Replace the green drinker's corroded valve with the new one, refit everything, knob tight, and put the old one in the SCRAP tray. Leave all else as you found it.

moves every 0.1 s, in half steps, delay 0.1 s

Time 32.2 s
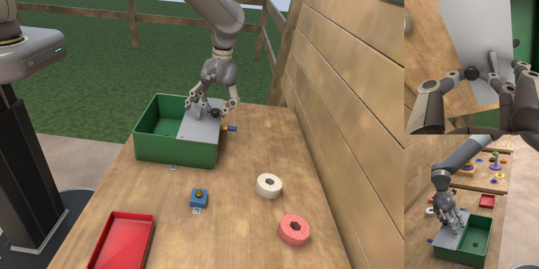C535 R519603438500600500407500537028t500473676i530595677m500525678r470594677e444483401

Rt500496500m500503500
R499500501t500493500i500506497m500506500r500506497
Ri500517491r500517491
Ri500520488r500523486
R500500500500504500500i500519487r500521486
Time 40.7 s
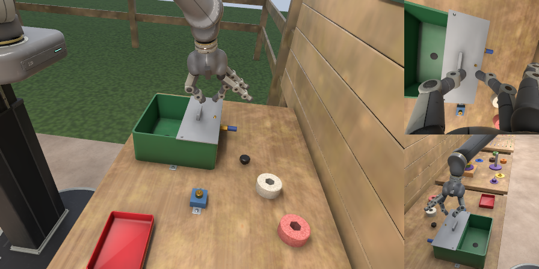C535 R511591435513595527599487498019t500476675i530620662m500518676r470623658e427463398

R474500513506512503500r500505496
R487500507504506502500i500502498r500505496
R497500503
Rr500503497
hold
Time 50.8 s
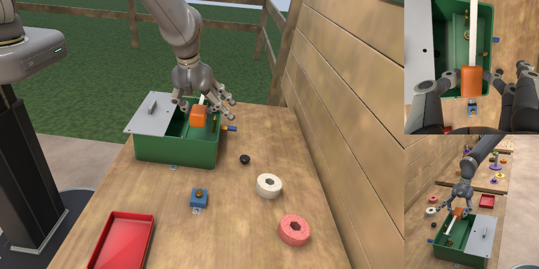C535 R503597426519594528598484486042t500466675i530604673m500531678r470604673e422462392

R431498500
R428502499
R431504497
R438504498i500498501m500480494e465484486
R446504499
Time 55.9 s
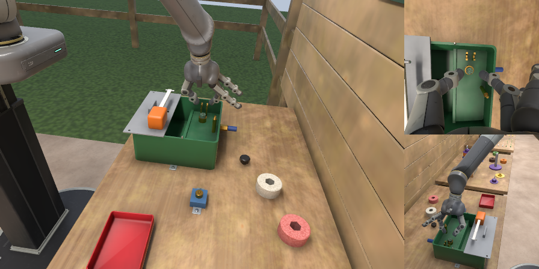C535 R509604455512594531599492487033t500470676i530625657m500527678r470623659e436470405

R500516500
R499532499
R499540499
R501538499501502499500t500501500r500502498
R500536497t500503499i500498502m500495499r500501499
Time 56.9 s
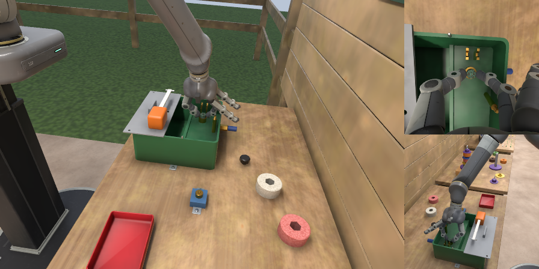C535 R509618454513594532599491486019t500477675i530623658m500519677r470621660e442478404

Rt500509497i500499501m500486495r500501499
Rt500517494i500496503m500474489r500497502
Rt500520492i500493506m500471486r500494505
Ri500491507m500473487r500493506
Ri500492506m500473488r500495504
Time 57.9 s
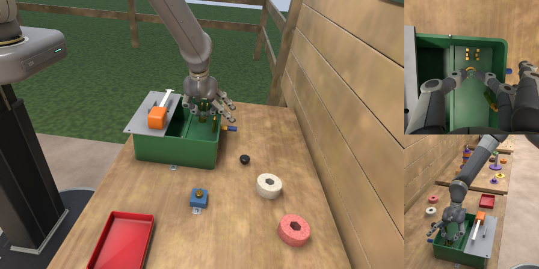C535 R509615454513594532599491486015t500479675i530607671m500517677r470607671e441477404

R499420499497514503500m500476489
R496418493497520503500i500497501
R493426484497522503500
R487446463497524503500e456456503
R476468440497526503500i500496502
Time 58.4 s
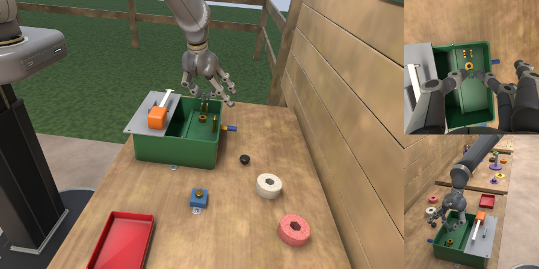C535 R508595452516595527595492470015t500479675i530600674m500517677r470602674e431462409

R467486416499526501500
R462496399499528501500i500495502
R458500389499530501500
R458500386497532503500
R455500386497532503500
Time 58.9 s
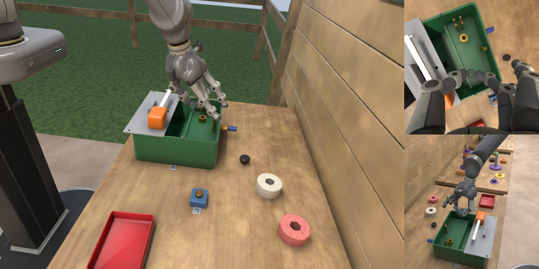C535 R498593426522595520583493445015t500479675i530594676m500517677r470602674e418454403

R455502386499532501500
R456504384499534501500
R456510384499534501500
R455518388497532500500
R456526390499532499500
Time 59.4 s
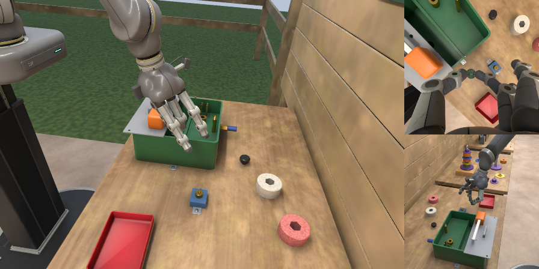C535 R486594393526596511562492422015t500479675i530594676m500517677r470602674e408450396

R458536391499534499500
R459544393500534497500
R460550397500532497500
R460552397499530496500
R464548407499528496500
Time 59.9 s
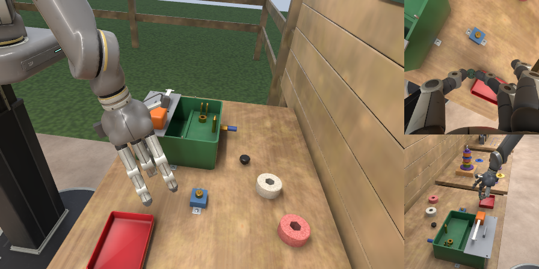C535 R475606363530595503534492406015t500479675i530594676m500517677r470602674e404456382

R467544416499528496500
R471538426499524496500
R475534436500520497500
R477530444500518497500
R481524454500516497500
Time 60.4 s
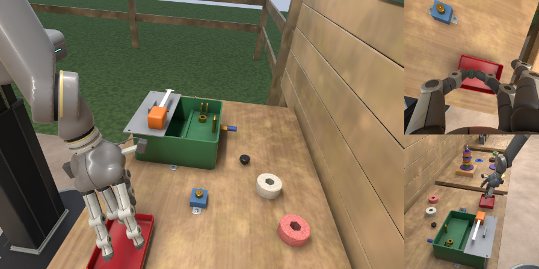C535 R467617342533594496512491401015t500479675i530594676m500517677r470602674e401465367

R485518464499512499500
R489512474499508499500
R496506487
hold
hold
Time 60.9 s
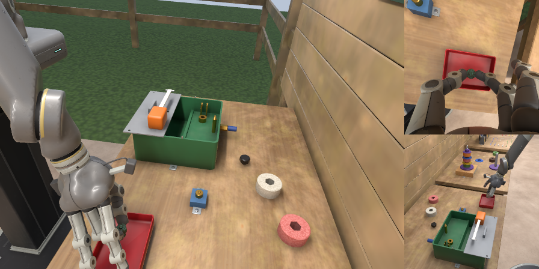C535 R464621334534594493504491400015t500479675i530594676m500517677r470602674e398470362

hold
R499512501
R499526501
R500530500
R501530499
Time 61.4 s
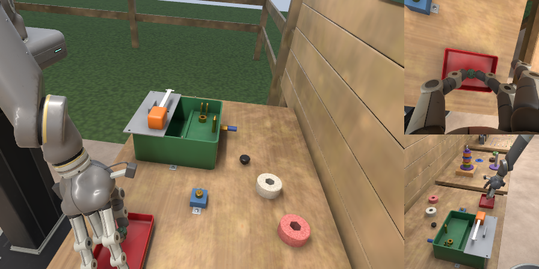C535 R464625335534594493504491400015t500479675i530594676m500517677r470602674e399472360

R500526500
R499522501t500513495m500482493r500504497
R500516500t500504499m500494498r500502499
R500512500t500499500m500501500r500501500
R500506500t500498500m500502500
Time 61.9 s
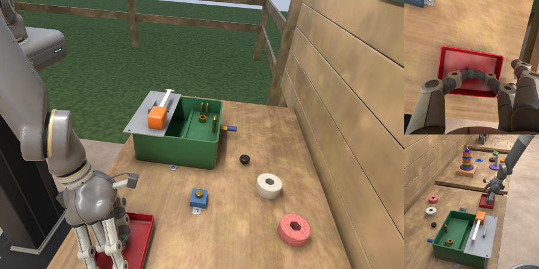C535 R464631335534594493504491400017t500478675i530594676m500518677r470602674e400477357

Rt500497500m500503500
Rt500496500m500503500r500499500
Rt500494500i500514492m500506500r500511493
Ri500520489r500514491
Ri500520488r500513491
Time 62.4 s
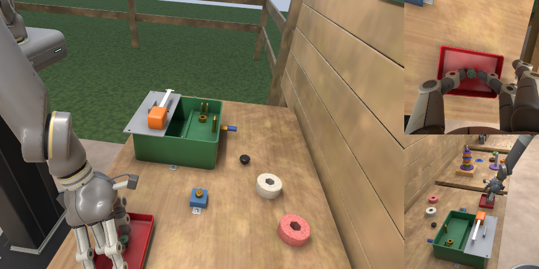C535 R464632335534594493504491400028t500473675i530600673m500524677r470607671e401478356

Ri500514490m500502501r500508494
Ri500512491r500508493
R500498500r500508493
R503480503499498501500i500506495
R507462507499494501500
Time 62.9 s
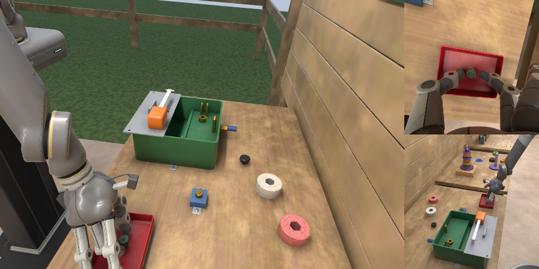C535 R464631335534594493504491400033t500471675i530623658m500527678r470619662e400478356

R522460520497480506500
R540466534494464508500t500502501i500501499m500498500r500505496
R562476548493448513500t500502500i500500501m500495499r500504496
R576484560490434515500i500501500m500499500r500504496e567498547
R586488570488426517500t500501500e571506549
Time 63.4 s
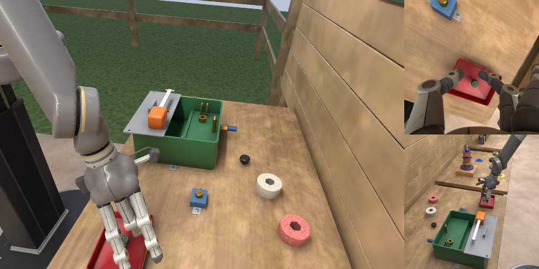C535 R474622344529596498537487408029t500472676i530625657m500525678r470623659e408471366

R587488572487424518500m500501500e571512551
R583488567488428517500e564516550
R575488561488436514500e554518542
R565490554490444512500e546518537
R555492547491450511500e540520531
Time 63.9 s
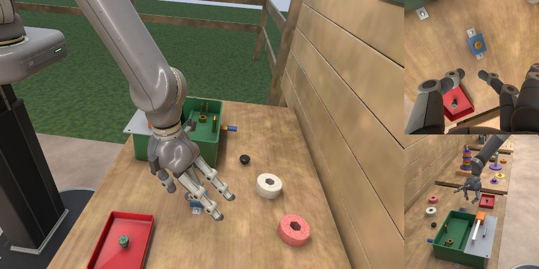C535 R496619362514599501588489454029t500472676i530623658m500525678r470625657e425474379

R547494538494458508500e533518526
R539494532496468507500e526516522
R529496525496476504500
R521496516497482503500
R511498509499490501500
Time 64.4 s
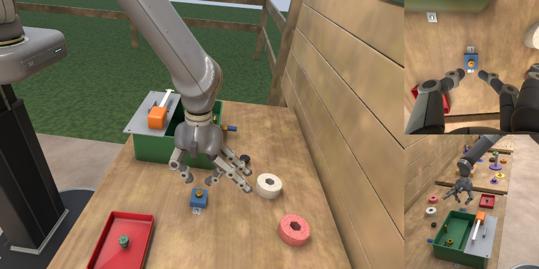C535 R507617371506600499599494486029t500472676i530623658m500525678r470625657e434479386

hold
hold
hold
hold
R500516500
R497532500
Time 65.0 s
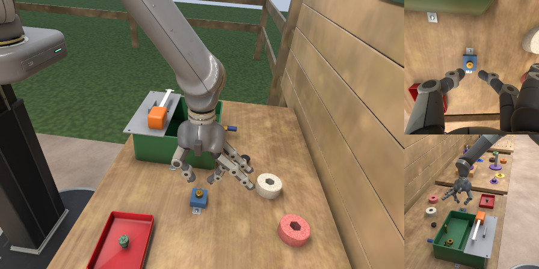C535 R508617371506600499599494488029t500472676i530623658m500525678r470625657e435479387

R497540500500498503500
R499540499
R500536500
R500530500t500504500m500496500
R500524500t500512500m500488500
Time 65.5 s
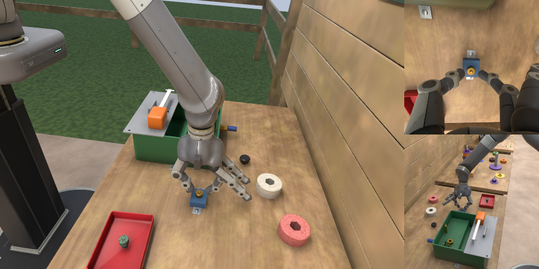C535 R508628371504600499599496489029t500472676i530623658m500525678r470625657e438486386

R500518500
R500508500t500503499i500501499m500496498r500499501
Rt500509496i500498501m500486494r500495505
R500506500t500516492i500495504m500474487r500493506
Rt500519491i500492506m500470485r500493506
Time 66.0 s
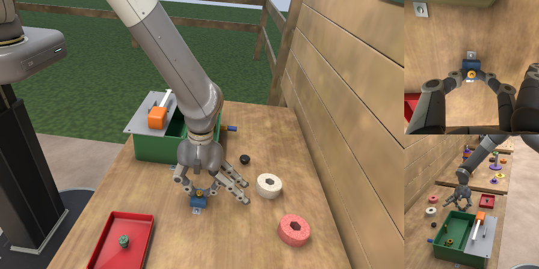C535 R508631371505600499599495489017t500479675i530620661m500519677r470623659e439488385

Rt500520492i500493505m500470486r500492506
Rt500519492i500495503r500492506
Ri500499501r500492506
Ri500501499r500492505
Rr500492505
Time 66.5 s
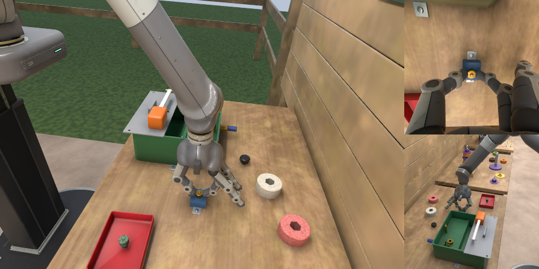C535 R507631371504600499599495489015t500479675i530606672m500518677r470611668e439489385

R500496500r500493504
R500488500i500503498r500492504
R501478499
R500468500r500494503
R500458508r500494503
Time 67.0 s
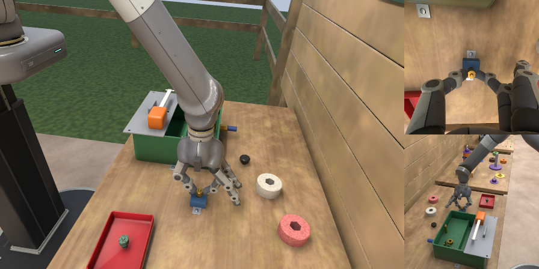C535 R508628371505600499599495489015t500480675i530604673m500518677r470600674e439487386

R501446518
R500440541
R500436564
R502428584
R503422593
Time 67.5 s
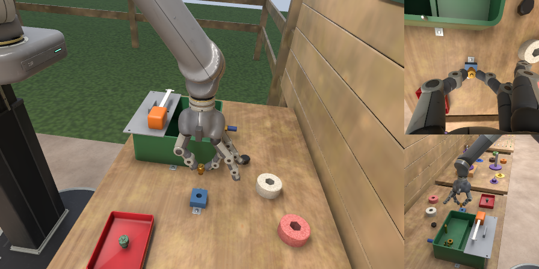C535 R508612382505600499599495489015t500480675i530604673m500518677r470595676e435475392

R502420595
R502422592
R502432586e478462540
R502450581
R501478585
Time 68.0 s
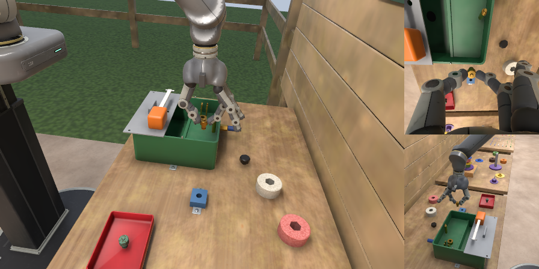C535 R508592407505600499599495489015t500480675i530604673m500518677r470595676e428461407

R502502598
R503522608
R504532612
R503534605
R502532595
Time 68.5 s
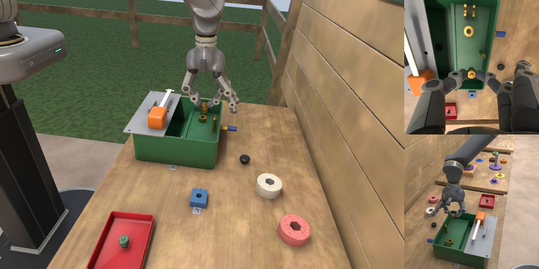C535 R509595435504600499599496489015t500480675i530605673m500518677r470595676e431461419

R501530582
R501530568
R502534548
R501538530
R500534514
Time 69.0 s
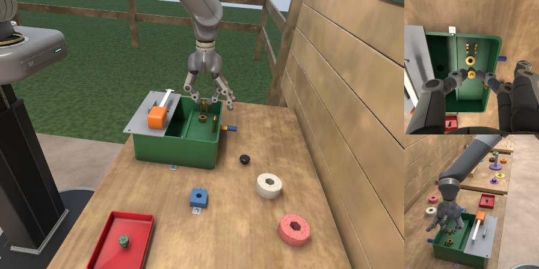C535 R509604454504600499599496489015t500480675i530605672m500518677r470595676e437467431

R498526504500502500500
R497514500
hold
hold
hold
hold
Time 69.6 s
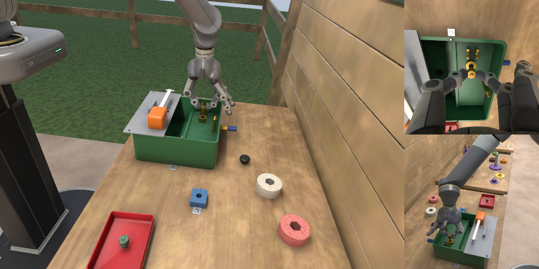C535 R509609455504600499599496488015t500480675i530605672m500518677r470595676e440470432

R501508499
R501516499
R501518499501500501500
R500516500
R500514500
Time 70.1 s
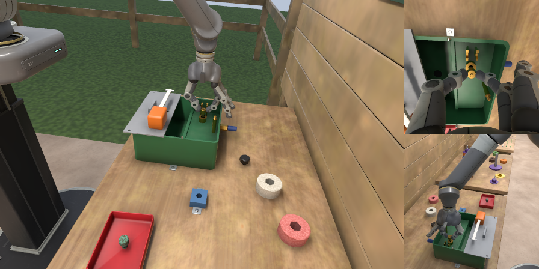C535 R509612455504600499599496488015t500480675i530605672m500518677r470595676e442472432

R500510500
R500506500
hold
hold
R500506500
R500514500
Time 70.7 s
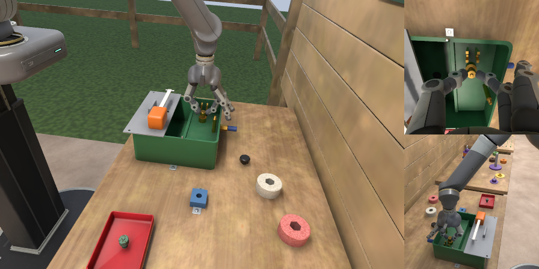C535 R509614455504600499599496488015t500480675i530605672m500518677r470595676e443474432

R500514500
R500510500
R500506500
Rt500515494i500502498m500478491
Rt500505498i500501499m500492497
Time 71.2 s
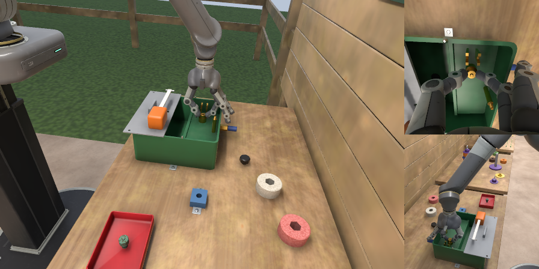C535 R509617455504600499599496488015t500480675i530605672m500518677r470595676e444475433

R501502499500498500500t500499500i500501500m500501500
Rt500498500m500502500
Rt500497500i500503498m500503500
Rt500496500m500504500
Rt500494500i500510493m500506500r500515492
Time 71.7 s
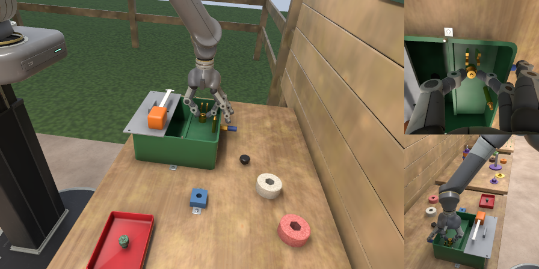C535 R509618455504600499599496489021t500477675i530604673m500521677r470595676e444476433

Rt500494501i500513491m500505501r500517491
R499496501t500496501i500512491r500517490
R499478501i500511491r500515490
R499454499501500499500t500496500i500505495m500505500r500512491e482472487
R499428499503500497500t500488500i500510492m500513500r500510491e470458477
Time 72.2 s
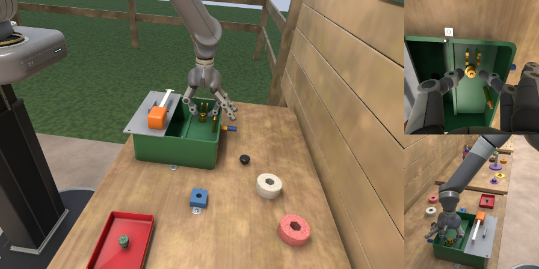C535 R509616455504600499599496489032t500471676i530616665m500526678r470614666e443474433

R499412496506500497500t500487500i500508493m500514500e460450475
R496404496510500496500r500503497
R490406493513500496500i500505496r500505496
R474426478513500496500r500505496
R459450462514500495500i500503497r500505496
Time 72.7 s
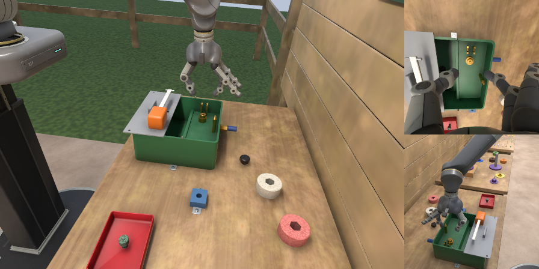C535 R508592455508599506599493489059t500458676i530622660m500540678r470621661e431460425

R438476446514500495500t500499500i500501499r500501499
R422492436514500495500
R420500436514500495500
R424502437513500496500
R432506443511500497500
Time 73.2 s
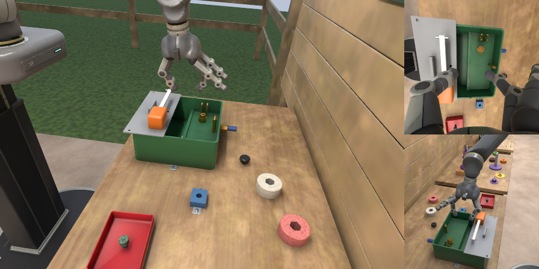C535 R491585441514597519599488488060t500457676i530625657m500541678r470624657e413448410

R442512450510500496500
R452514458509500497500
R458512465507500499500
R468510475504500499500
R478510482504500499500
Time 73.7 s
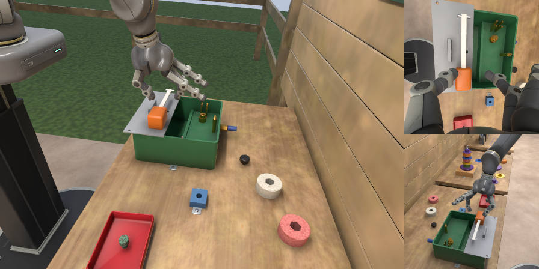C535 R476588428518595527598485487060t500457676i530625657m500541678r470624657e402446398

R489506491
hold
hold
hold
hold
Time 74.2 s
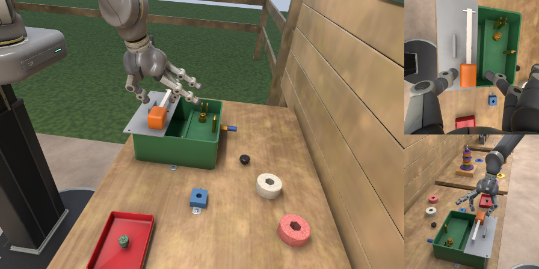C535 R473589425519594529598485487060t500457676i530625657m500541678r470624657e400447395

hold
R500520500
R499540501t500501500m500499500
R499548501t500504499i500498502m500495499r500499501
R500542500500498500500t500504500i500499500m500497500r500500499
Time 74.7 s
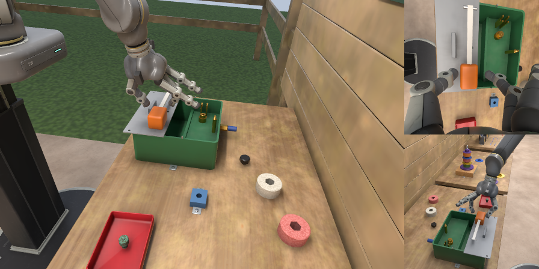C535 R473593425518594529598485486060t500457676i530625657m500541678r470624657e403449393

R499532501t500510500m500490500
R499524501t500506499i500499501m500491499r500499501
R500514500t500502500i500503497m500498500r500501499
Rt500503499m500496499
Rt500511498i500500499m500484496r500495504
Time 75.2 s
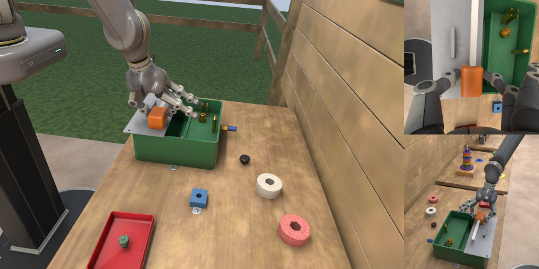C535 R473602426518594529598485487046t500464675i530621660m500533678r470624657e409454390

Rt500519495i500497503m500472491r500493506
Rt500521494i500494505m500469489r500492506
Ri500494505r500492506
R500498500t500518495i500493505m500473491r500492506
R500486500t500517495i500494504m500475492r500492505
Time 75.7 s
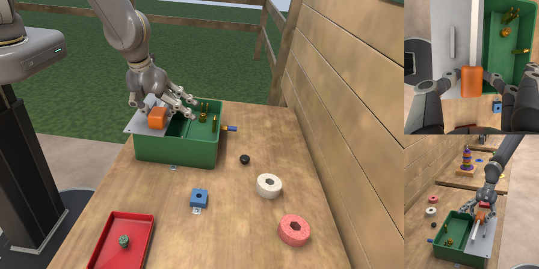C535 R473602426518594529598485487042t500466675i530615665m500531677r470616664e409454390

R503474500t500516496i500496503m500476493r500492505
R514468500i500495503r500492505
R531468501t500515496m500477493r500492505
R550480500i500498501r500492504
R566492500i500497502m500478493r500491504
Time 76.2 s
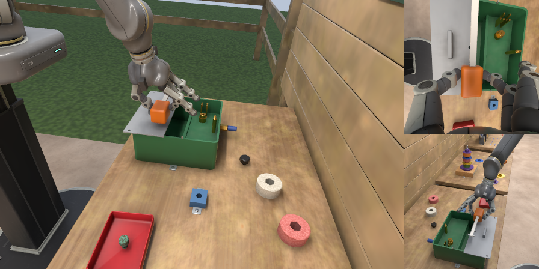C535 R476595426518594529598485487042t500466675i530606671m500532677r470604672e406451392

R578498501i500496502r500493503
R583498501i500497502e545530498
R578500501m500478494
R569506500i500498501
R554518501i500499500
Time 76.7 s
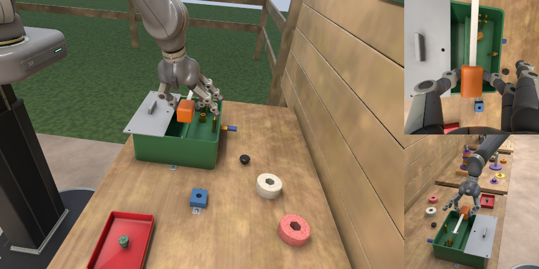C535 R497594426517594529598486487042t500466675i530603673m500532677r470595676e417458393

R537532501
R518540499i500499500
R507542499t500514497i500497501m500479494
R501538499
R499534501i500496502
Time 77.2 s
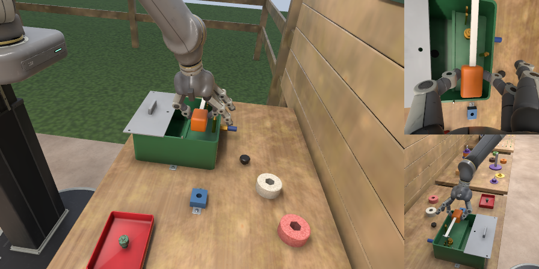C535 R506603426518594529598486487042t500466675i530600674m500532678r470595676e427466392

R499526501i500496502
R497518500500502500500
R499508499t500513496m500480494
R500502500
Rm500481495
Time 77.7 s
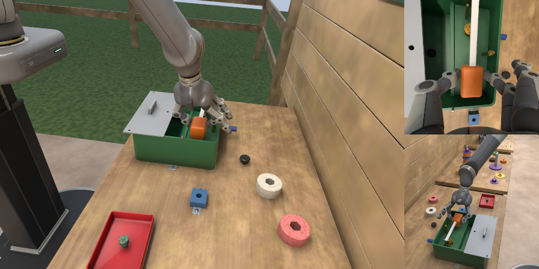C535 R505610426518594529598485487042t500466676i530595676m500532678r470595676e430470391

hold
R500500500
R499508501501498501500m500480494
R499518501503496503500
R500522500
R500520500
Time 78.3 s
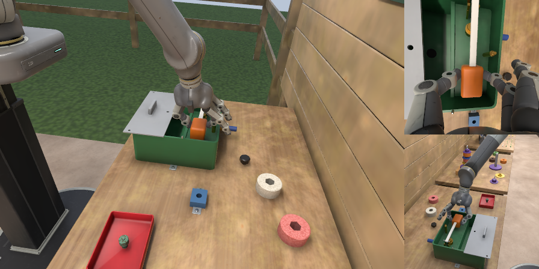C535 R505612426517594530598487488042t500466675i530595676m500532678r470595676e431472390

R499518501499500501500
R497516500t500510498m500484496
R499512499500500500500t500503499m500495499
R501508499t500499500m500501500
R500504500t500498500m500502500
